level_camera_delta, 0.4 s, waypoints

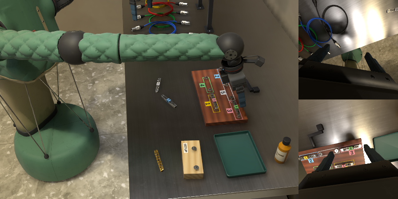R 268 790 862, 25 97 2, 8 0 -100, 93. L -67 686 1297, 0 100 0, -52 0 -85, 110. Camera 882, -4 68 73, 100 6 0

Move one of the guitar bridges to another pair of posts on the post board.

R496554494 L500500500
